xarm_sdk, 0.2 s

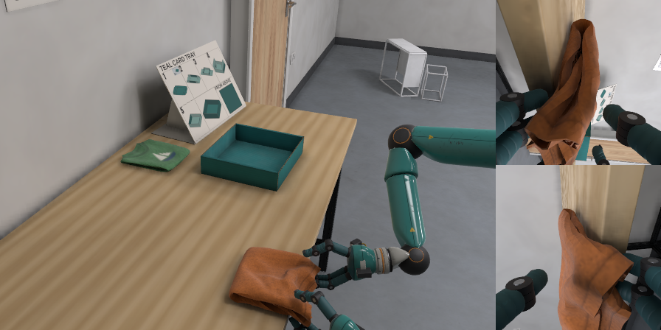R 545 -71 821, 96 25 -15, -14 -4 -99, 57, tips 0 -36 146, 12 42 147, -12 35 147. L 542 68 824, 86 -51 -6, 6 -3 100, 47, tips 0 30 145, 12 -34 146, -12 -33 146. Base. Camera 465 778 1548, 24 -84 -48, -96 -29 3
right.set_servo_cartesian([544.6, -71.2, 820.7, -98.5, -0.3, -75.6])
right.set_gripper_position(386)
right.move_thumb(0.0, -35.6, 145.7)
right.move_index(11.5, 42.3, 147.4)
right.move_middle(-11.5, 35.0, 146.9)
left.set_servo_cartesian([542.1, 68.3, 823.5, 93.6, 0.1, 59.1])
left.set_gripper_position(314)
left.move_thumb(0.0, 30.1, 144.8)
left.move_index(11.5, -33.9, 146.2)
left.move_middle(-11.5, -33.2, 146.4)
base.move(0.0, 0.0, 0.0)

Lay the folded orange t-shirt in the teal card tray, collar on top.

right.set_servo_cartesian([543.7, -71.6, 825.7, -98.3, -0.3, -75.6])
right.set_gripper_position(339)
right.move_thumb(0.0, -30.6, 145.6)
right.move_index(11.5, 42.3, 146.4)
right.move_middle(-11.5, 30.1, 146.9)
left.set_servo_cartesian([541.7, 68.4, 825.1, 93.8, 0.1, 59.2])
left.set_gripper_position(291)
left.move_thumb(0.0, 30.0, 145.2)
left.move_index(11.5, -28.9, 146.2)
left.move_middle(-11.5, -29.2, 146.4)
